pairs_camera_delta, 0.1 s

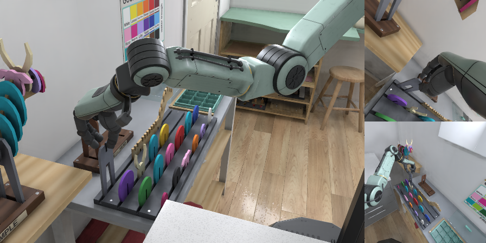R -183 44 783, 1 71 70, -95 -21 22, 15, tips 19 39 149, 30 74 151, 8 74 150, -13 48 79. Base. Camera 580, 3 -87 -50

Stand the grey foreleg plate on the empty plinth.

position x=+0 y=+21 z=+11 rotation rx=-0.1 ry=+2.6 rz=+1.5 grip=+1 index index_x=+0 index_y=+0 index_z=+0 ring ring_x=-1 ring_y=+1 ring_z=+0 | base forward=+0 left=+0 turn_left=+0.0
